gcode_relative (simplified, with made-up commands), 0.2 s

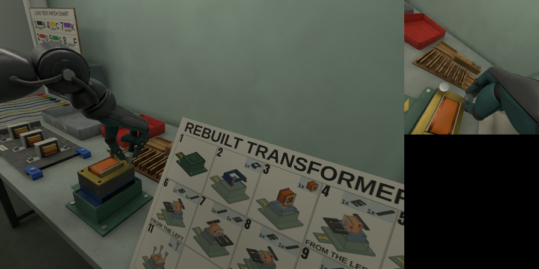R 686 -148 144, -1 2 -100, 98 -17 -1, 14, tips 15 32 122, 24 60 122, 6 61 123, -8 28 64, -17 31 56. Base. Camera 410 -506 402, 79 45 -42, 53 -84 8

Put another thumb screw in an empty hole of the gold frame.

G91 G1 X-0.1 Y0.4 Z-5.6 A0.0 B0.0 C0.0 S0.2
